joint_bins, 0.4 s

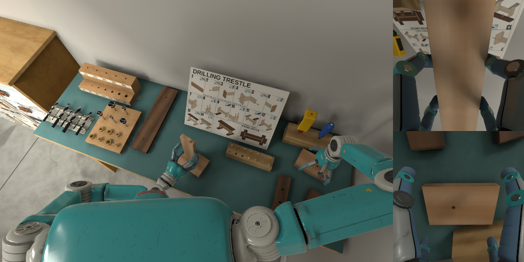R joints 70 99 -117 93 -71 42 168, 295 -624 74, -1 0 -100, 99 12 -1, 126, tips 0 -76 121, 76 0 121, 0 76 121, -76 0 121. L joints 34 16 -85 104 -58 -56 46, 368 -94 140, 78 -62 0, 44 57 -70, 79, tips 0 48 123, 45 0 122, 0 -45 122, -48 0 123. Torso joints 570. Base. Camera 28 -166 1025, 44 4 -90, -4 -100 -7

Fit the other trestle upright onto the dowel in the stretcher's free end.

137 118 111 118 140 121 120 255 128 128 128 128 128 128 128 128 128 128 128 128 128 128 128 129 129 128 127 130 128 128 128 128 128 128 128 128 128 128 128 128 127 128 128 128
